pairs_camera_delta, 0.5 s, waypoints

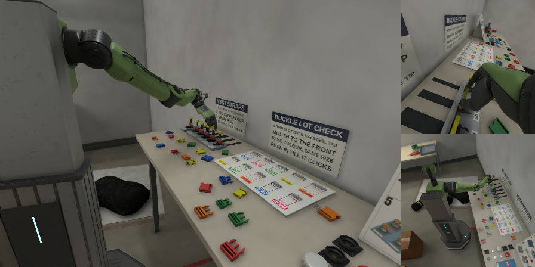R 74 -41 1168, 30 84 45, 45 29 -84, 17, tips 16 24 124, 17 68 125, 6 45 63, -11 43 55. Base. Camera 439, 1 -95 -32

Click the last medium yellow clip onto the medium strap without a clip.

position x=+0 y=+7 z=+3 rotation rx=+0.6 ry=+0.0 rz=-0.1 grip=-15 thumb thumb_x=+2 thumb_y=+20 thumb_z=-5 index index_x=+2 index_y=-20 index_z=-6 middle middle_x=+0 middle_y=+0 middle_z=+0 ring ring_x=+0 ring_y=+0 ring_z=+0 | base forward=+0 left=+0 turn_left=+0.0
